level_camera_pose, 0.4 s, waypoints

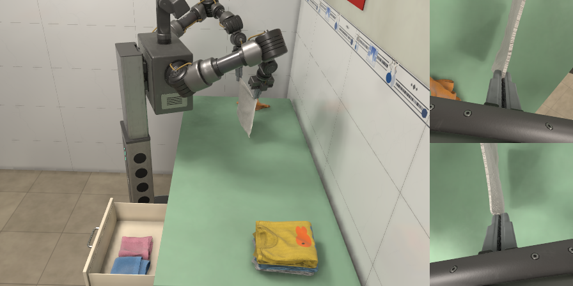R 229 767 1680, -13 93 35, 94 0 33, 2. L 155 766 1890, 8 98 -20, -94 0 -34, 3. Base. Camera 1838, 2 53 85, 100 -3 0
R557692670487593535594500533002 L539692722508598480406500466003 B500500500

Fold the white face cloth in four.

R557692670487593535594500533000 L538692723508598480406500466000
